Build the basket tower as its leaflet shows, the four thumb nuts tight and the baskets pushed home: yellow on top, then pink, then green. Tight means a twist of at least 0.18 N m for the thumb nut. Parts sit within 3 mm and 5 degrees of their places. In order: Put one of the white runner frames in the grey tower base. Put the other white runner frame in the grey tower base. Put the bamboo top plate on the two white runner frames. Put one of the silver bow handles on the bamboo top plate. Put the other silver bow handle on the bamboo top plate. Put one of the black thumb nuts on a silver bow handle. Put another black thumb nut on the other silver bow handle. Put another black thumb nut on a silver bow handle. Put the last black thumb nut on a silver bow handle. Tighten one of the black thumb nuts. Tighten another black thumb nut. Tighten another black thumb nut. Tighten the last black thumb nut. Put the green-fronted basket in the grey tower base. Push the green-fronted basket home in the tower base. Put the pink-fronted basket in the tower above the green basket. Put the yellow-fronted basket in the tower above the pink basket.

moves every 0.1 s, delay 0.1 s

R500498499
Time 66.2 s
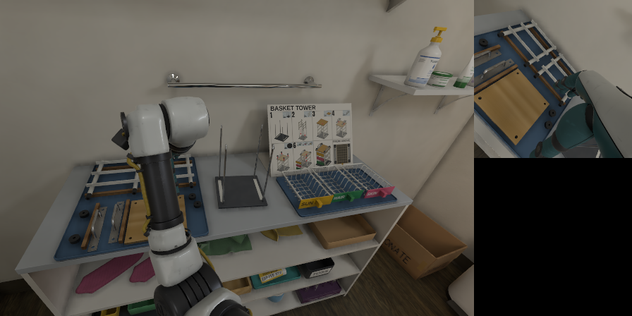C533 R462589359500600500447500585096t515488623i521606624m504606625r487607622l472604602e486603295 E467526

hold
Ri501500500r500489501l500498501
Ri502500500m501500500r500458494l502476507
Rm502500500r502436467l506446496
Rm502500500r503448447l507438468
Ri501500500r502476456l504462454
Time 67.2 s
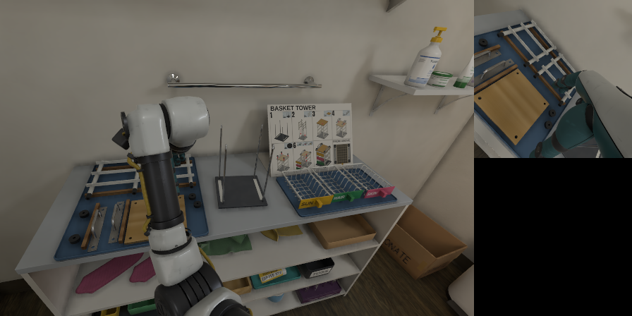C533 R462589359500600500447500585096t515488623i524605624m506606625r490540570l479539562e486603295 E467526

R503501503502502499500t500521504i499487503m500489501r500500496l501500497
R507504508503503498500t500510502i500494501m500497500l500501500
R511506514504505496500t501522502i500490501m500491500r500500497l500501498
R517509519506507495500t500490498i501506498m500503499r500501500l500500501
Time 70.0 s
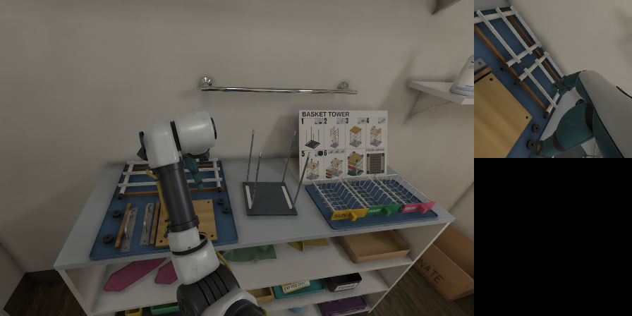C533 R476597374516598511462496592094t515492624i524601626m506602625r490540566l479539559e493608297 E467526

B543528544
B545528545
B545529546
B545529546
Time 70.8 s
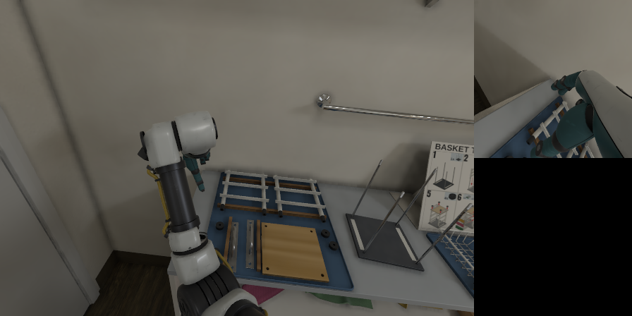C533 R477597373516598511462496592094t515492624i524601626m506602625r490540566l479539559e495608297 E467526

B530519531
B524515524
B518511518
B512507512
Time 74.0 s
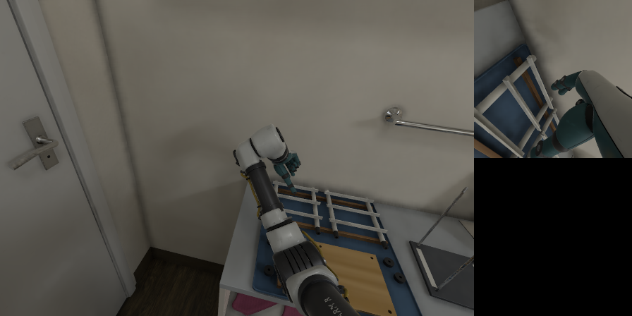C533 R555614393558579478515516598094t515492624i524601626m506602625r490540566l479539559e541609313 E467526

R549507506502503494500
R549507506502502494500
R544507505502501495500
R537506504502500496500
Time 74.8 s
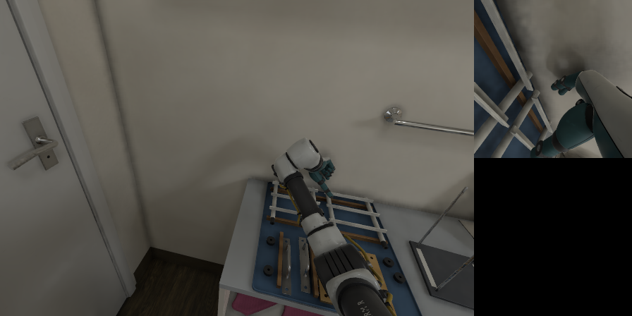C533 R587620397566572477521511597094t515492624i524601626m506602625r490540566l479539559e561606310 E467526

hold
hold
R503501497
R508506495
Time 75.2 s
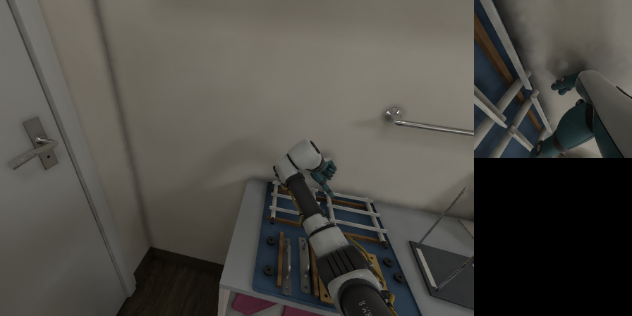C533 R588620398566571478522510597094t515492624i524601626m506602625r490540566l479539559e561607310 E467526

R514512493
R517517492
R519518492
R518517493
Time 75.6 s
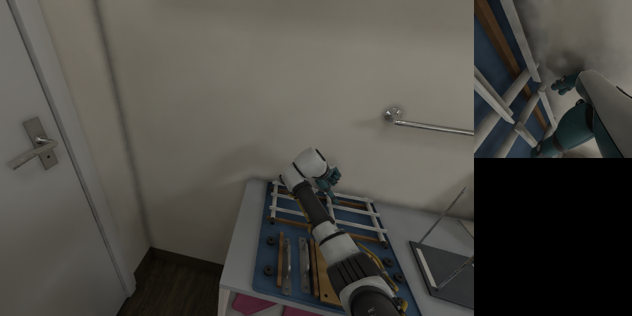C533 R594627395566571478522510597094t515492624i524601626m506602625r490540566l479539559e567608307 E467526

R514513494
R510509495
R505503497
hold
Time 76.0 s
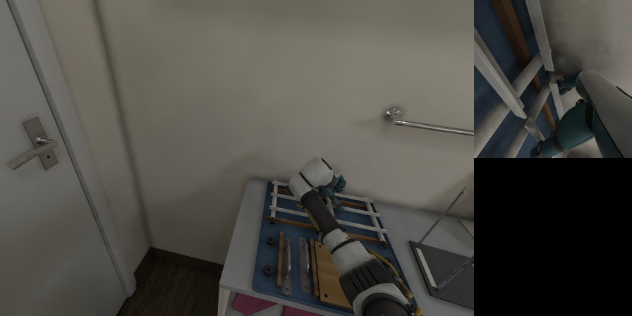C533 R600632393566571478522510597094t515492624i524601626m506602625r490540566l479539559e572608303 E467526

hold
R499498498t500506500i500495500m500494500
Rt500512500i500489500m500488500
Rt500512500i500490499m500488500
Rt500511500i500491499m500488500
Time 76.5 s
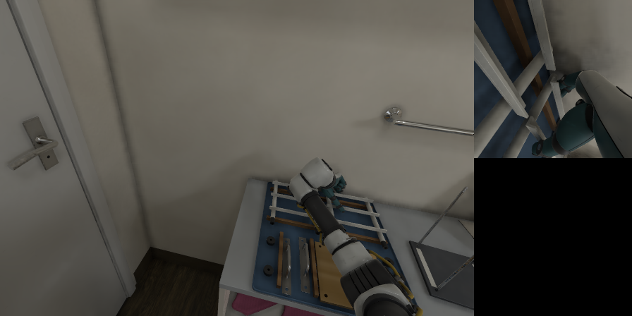C533 R600632393566571478522510597078t515500625i523593626m506594625r490540566l479539559e573608303 E467526

Rt500502500i500502500m500499500
Rt500512501i500499501m500495500r500500498l500500499
Rt500522500i500494501m500490499r500500497l501500497
Rt501529499i499487501m500486499
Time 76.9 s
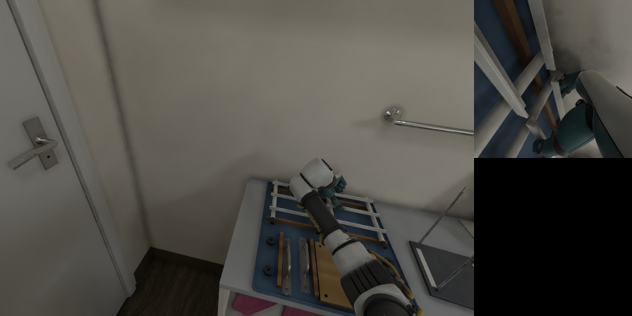C533 R600632393566571478522510597075t516502624i524592626m506593625r490540565l479539559e573608303 E467526

R500498499t500527498r500500497l501501497
Rt501527498i499488500m500484498r500500497l501501497
hold
Rt501528498r500500497l500500498
hold
Ri500491501r500501497l500500498
hold
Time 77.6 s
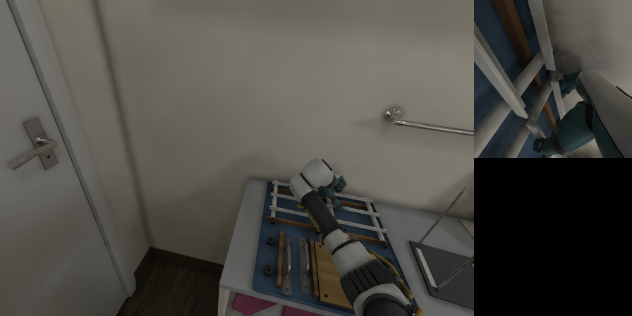C533 R600632393566571478522510597072t515503625i523588626m506592625r490540560l479540554e573608303 E467526

hold
R500494498i499490500r500501498l500501499
R500488498
R500478499
R499470499t500528498r499501499l500501499
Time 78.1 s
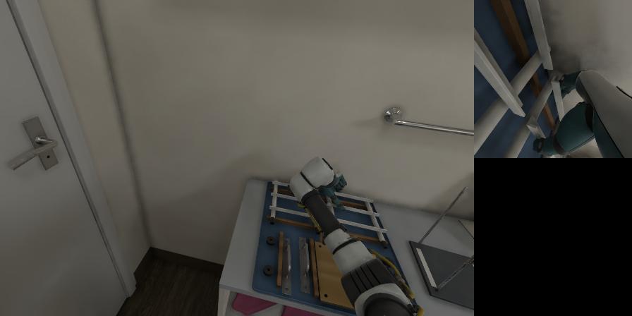C533 R600631393566571478522510597072t516503625i524589626m506592625r490541557l478541552e573608303 E467526

R498463499
R495461497500500501500
R487461497501499504500
R477463496502498507500
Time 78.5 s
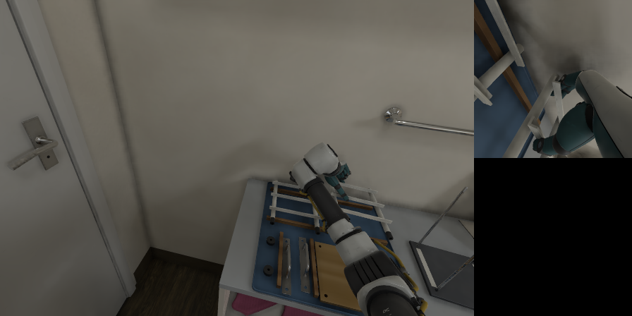C533 R599618393566572478521510597072t516503625i523588626m506592625r490542556l478542551e575603305 E467526

R466467495503497510500
R458470494504495512500
R453473493503493513500
R451475492503491514500
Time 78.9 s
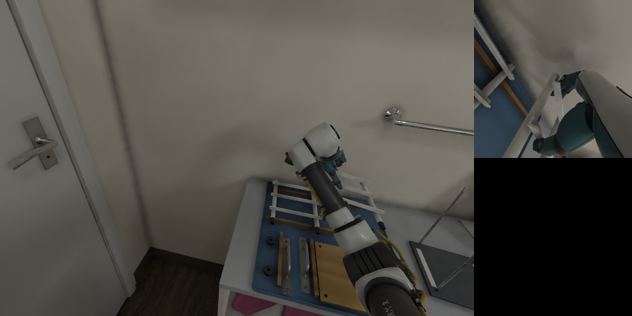C533 R586605392557581484516508598072t516503625i523588626m506592625r490542556l478542551e574601308 E467526

R450478492502489514500
R451479493501487513500
R451482493501486512500
R452484494501484511500
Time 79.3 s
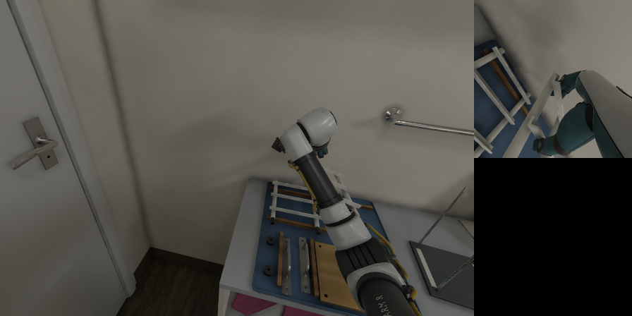C533 R566597390543590495499506600072t516503625i523588626m506592625r490542556l478542551e569600311 E467526

R454486493501483510500
R454487493501483510500
R456488494501483509500
R457489494501482509500
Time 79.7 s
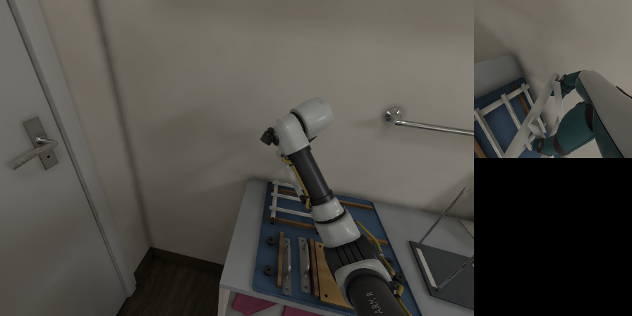C533 R546592389529596505475503597072t515503625i523588626m506592625r490542556l478542551e564601313 E467526

R458489494502482509500
R459490493502482509500
R459489493503482508500
R459489492503482508500
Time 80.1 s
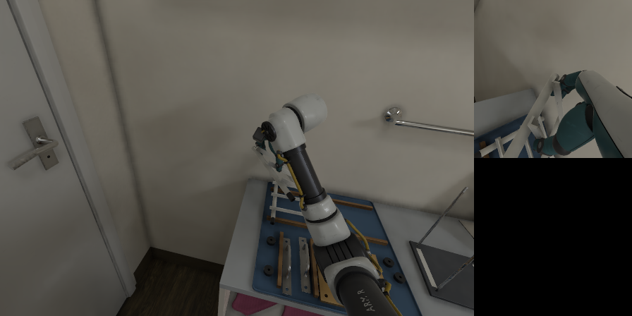C533 R528589387515598513452496587072t515503625i523588626m506592625r490542556l478542551e559601315 E467526

R458489491503482509500
R460489491503482509500
R460488491504482509500
R460488490504482509500
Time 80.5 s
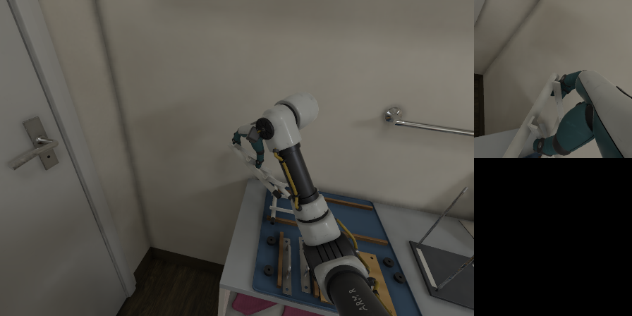C533 R511585385499598519432486572072t515503625i523588626m506592625r490542556l478542551e554602316 E467526

R460487489504483510500
R461486488505484511500
R462485487505484511500
R464485487505484511500
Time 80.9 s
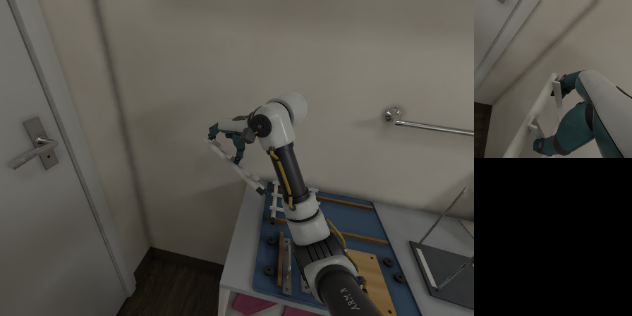C533 R494581381481595523420471552072t515503625i523588626m506592625r490542556l478542551e548603316 E467526

R463484486505484512500
R463484486505485512500
R465483486505485513500
R466481485505486513500
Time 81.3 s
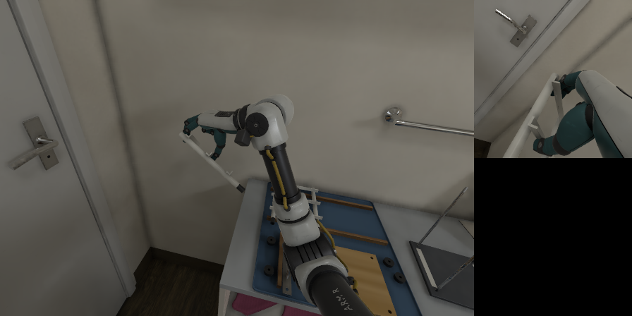C533 R478575376461589523416455531072t515503625i523588626m506592625r490542556l478542551e543604316 E467526

R469479485505487514500
R469478484505488515500
R470477484504489516500
R471477484504489517500
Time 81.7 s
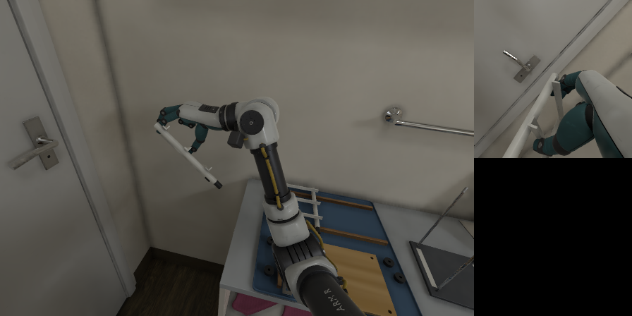C533 R464567371440578520423438512072t515503625i523588626m506592625r490542556l478542551e538605316 E467526

R472476485504489517500
R472476485504490517500
R474475486503491517500
R477475488502493518500
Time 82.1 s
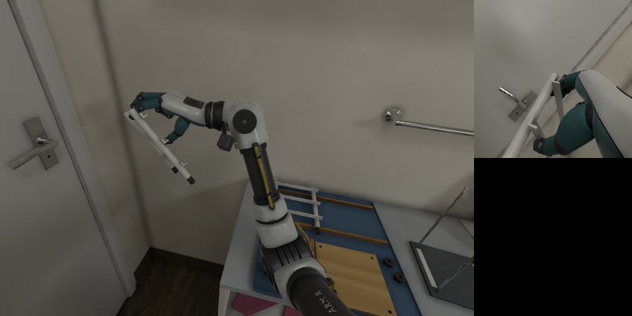C533 R451557365422561513439421497072t515503625i523588626m506592625r490542556l478542551e531606315 E467526

R480473490501495519500
R482474491499496519500
R483473492499496520500
R483473492499496520500
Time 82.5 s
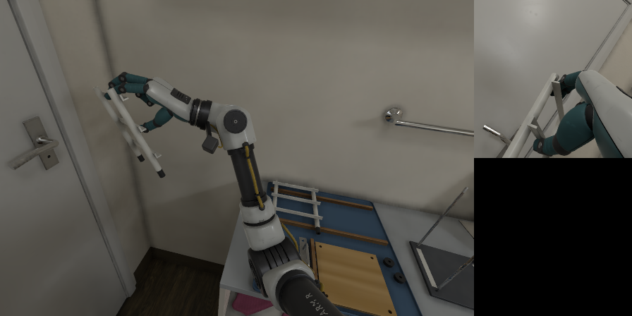C533 R442546361408538506461408492072t515503625i523588626m506592625r490542556l478542551e525606314 E467526

R485475493499497518500
R486478493499498516500
R490484495499498511500
R493489496500499507500
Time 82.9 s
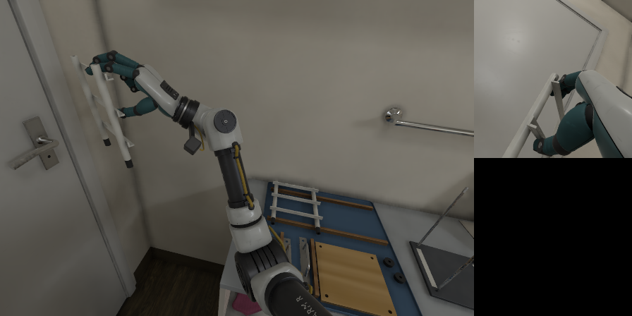C533 R436536358401514502486401492072t515503625i523588626m506592625r490542556l478542551e518607312 E467526

R497494497500499504500
hold
R500498498
hold
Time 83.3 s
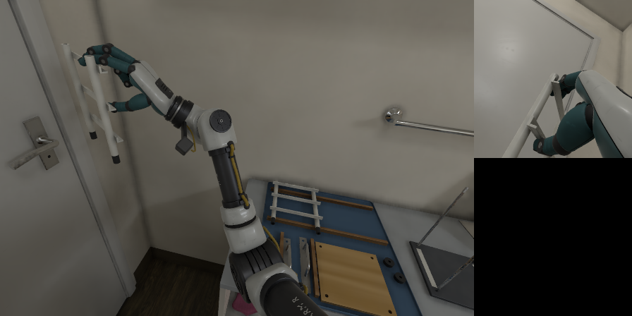C533 R434533358400507500493400493072t515503625i523588626m506592625r490542556l478542551e516606312 E467526

hold
B500500498
B500498492
B499497484
B499495476
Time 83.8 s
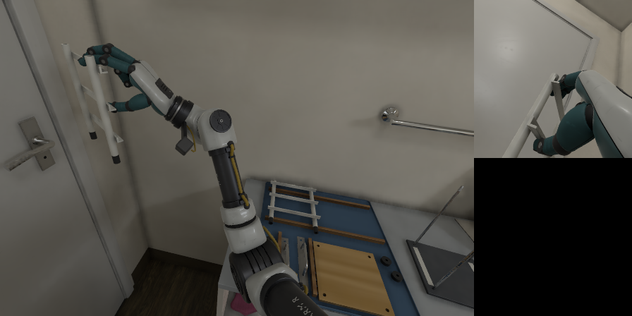C533 R434533358400507500493401493072t515503625i523588626m506592625r490542556l478542551e516606312 E467526

B499493467
B498492459
B497491452
B497489445
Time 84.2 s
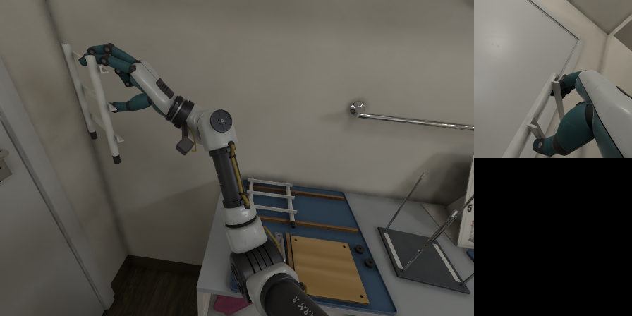C533 R435533358400507500493400493072t515503625i523588626m506592625r490542556l478542551e514606311 E467526

B497488439
B497487435
Rt499528498i500492501m499485499r500501500 B497486429
B496486424
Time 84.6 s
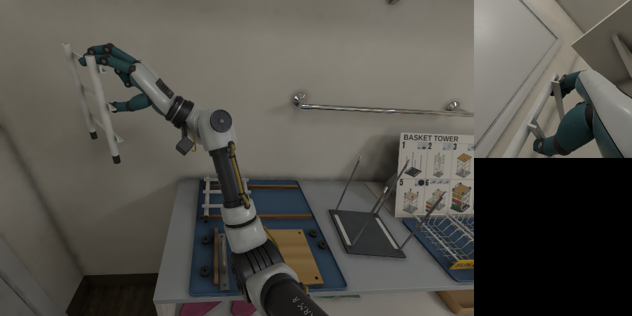C533 R434533358400507500493401493072t515503625i523588626m506592625r490542556l478542551e513606312 E467526

B495485421
B496484420
B496484419
B495484420
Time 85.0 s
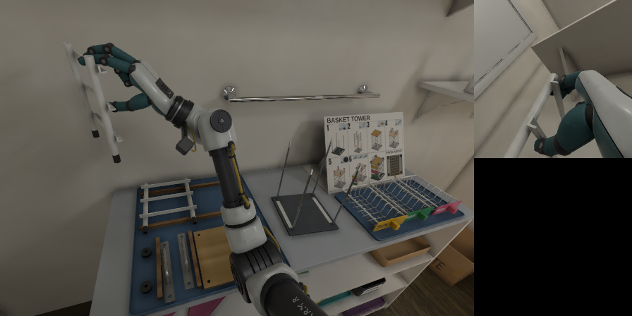C533 R434533358400507500493401493073t514503625i524589626m505592625r490543556l478542551e513606312 E467526

Rt502528498i500490500 B495484419
B496485420
B496485422
B496486427
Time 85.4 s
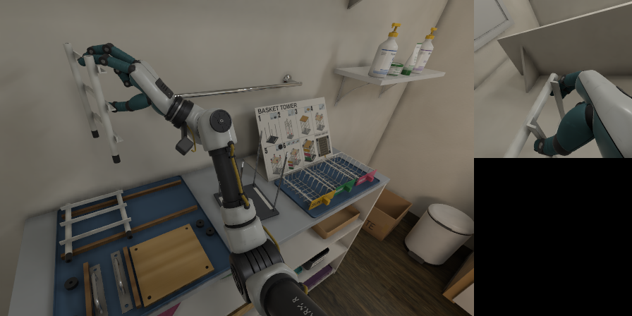C533 R434533358400507500493401493072t514503625i524588626m505592625r490543556l478542551e512606311 E467526

B497487432
B497488436
B497488441
B497490448
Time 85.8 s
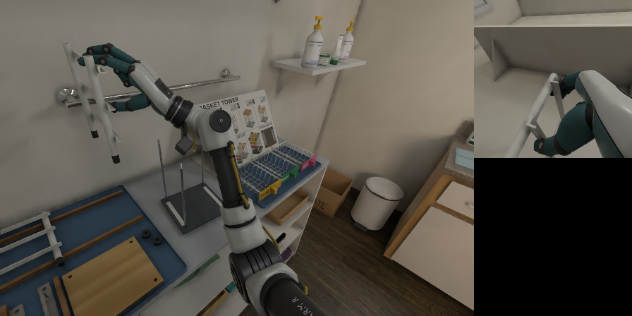C533 R434533358400507500493401493072t514503625i524588626m505592625r490543556l478542551e513606311 E467526

B498491455
B498493463
B499494471
B499496478
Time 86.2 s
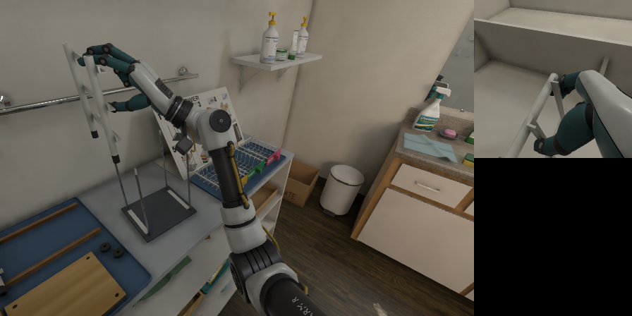C533 R434533358400507500493401493072t514503625i524588626m505592625r490543556l478542551e514606311 E467526

Rt503528498i499491500m500485499 B500497487
hold
hold
hold
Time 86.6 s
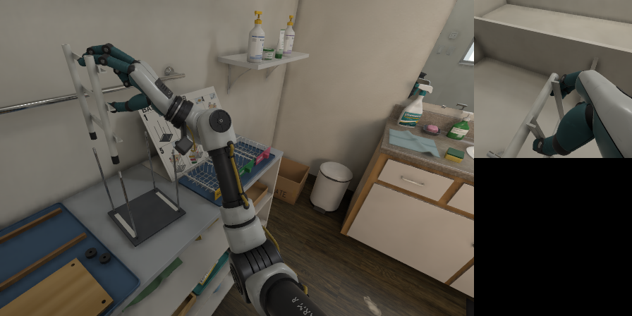C533 R434533358400507500493401493072t516503625i524588625m506592625r490543556l478542551e516606311 E467526

hold
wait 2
Rt500528498
hold
hold
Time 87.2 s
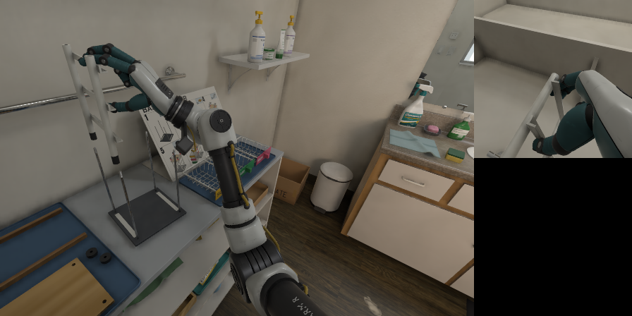C533 R434533358400507500493401493072t516503625i524588625m506592625r490543556l478542551e516606312 E467526

hold
R500498497
R500498496
R499498496t499528498m501485499
R499498496
hold
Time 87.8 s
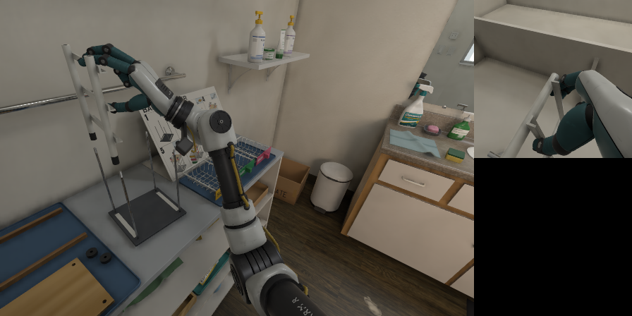C533 R434533357400507500493401493072t516503625i524588625m506592625r490543556l478542551e516607311 E467526

R500498497501500500500
R500498498
hold
hold
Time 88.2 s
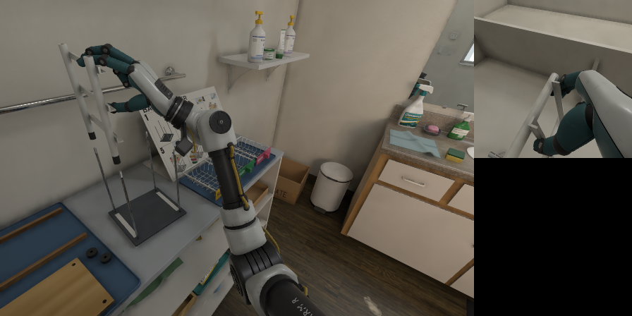C533 R434533357400507500493401492072t515503625i524588625m507592625r490543556l478542551e516607311 E467526

R500500498500499500500
R500502498
R500506499499499500500
R500508499499498500500
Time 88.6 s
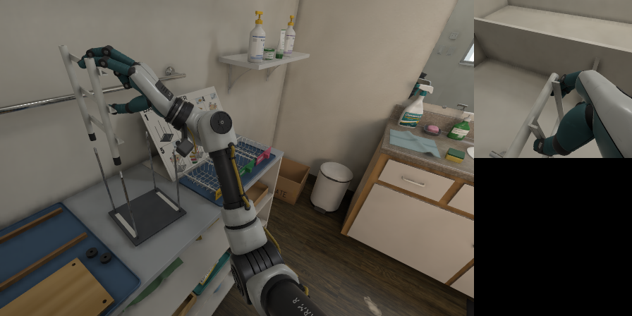C533 R434534357400507499493401492072t515503625i524588625m507592625r490543556l478542551e517607311 E467526

R500507499
R500504498500499500500
R500501498500499500500
hold
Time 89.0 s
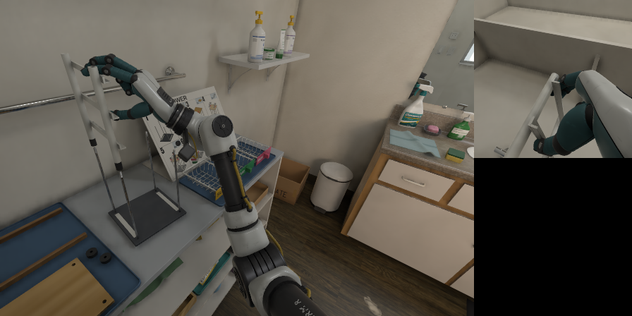C533 R435538357400507497493400493072t515503625i524588625m507592625r490543556l478542551e518608311 E467526

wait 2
R499499498t502528498
R499501498
R500502498
R500503498
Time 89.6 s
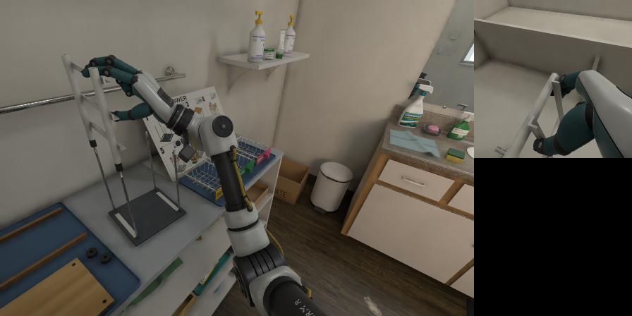C533 R435538357400507497493400493072t515503625i524588625m507592625r490543556l478542551e518608311 E467526

R500503498
R499504498
R500504498
R500504498
